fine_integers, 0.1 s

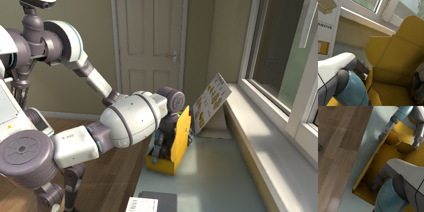R 702 -91 859, -8 -58 -81, 11 80 -59, 49, tips 22 7 153, 22 97 155, 9 54 93. L 728 115 835, 2 -82 -57, -100 -2 -1, 109, tips 23 4 154, 29 -128 154, 6 -122 154. Base. Camera 858 -682 1346, -24 89 -39, 96 27 1
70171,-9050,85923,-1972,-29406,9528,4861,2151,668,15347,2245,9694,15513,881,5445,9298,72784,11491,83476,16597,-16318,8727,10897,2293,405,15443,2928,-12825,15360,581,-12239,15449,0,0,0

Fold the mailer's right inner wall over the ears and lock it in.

70133,-9601,86231,-1968,-29394,9545,5273,2161,709,15319,2147,10586,15503,883,5465,9368,72767,11506,83450,16569,-16323,8728,9452,2366,-1005,15653,2916,-11547,15728,582,-11892,15466,1,5,2
